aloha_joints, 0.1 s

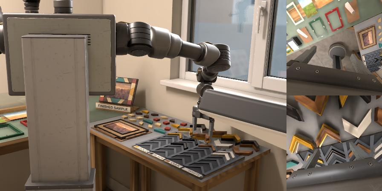R joints 59 69 -86 73 -63 -3 -32, 421 -610 56, 0 1 -100, -82 -57 0, 95. L joints 134 15 -133 76 -74 48 142, 588 235 498, 0 0 -100, 0 -100 0, 110. Torso joints 856. Base. Camera -1146 -184 619, 97 -8 -23, -8 -100 2
[2.344, 0.256, -2.316, 1.332, -1.291, 0.834, 2.478, 1.00, 1.031, 1.198, -1.504, 1.268, -1.099, -0.045, -0.555, 0.86, 0.856, 0.000, 0.000, 0.000]

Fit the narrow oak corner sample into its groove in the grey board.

[2.346, 0.257, -2.314, 1.336, -1.292, 0.833, 2.480, 1.00, 1.053, 1.136, -1.505, 1.169, -1.117, -0.041, -0.577, 0.86, 0.856, 0.000, 0.000, -0.001]
